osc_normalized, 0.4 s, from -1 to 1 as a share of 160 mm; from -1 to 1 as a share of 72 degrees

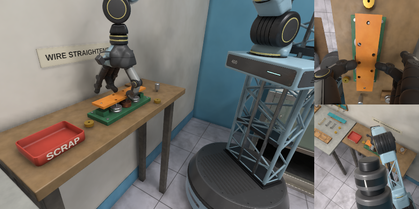R 713 -16 64, 0 0 -100, 64 -77 0, 46, tips 0 -37 160, 30 101 173, 0 32 161, -30 103 173. Camera 785 585 307, -31 -85 -43, -95 32 4

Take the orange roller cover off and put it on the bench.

[0.000, 0.002, 0.094, 0.000, 0.000, 0.000, 0.59, 0.000, 0.000, 0.000, 0.000, -0.039, 0.015, 0.000, 0.000, 0.000, 0.000, -0.002, 0.006]
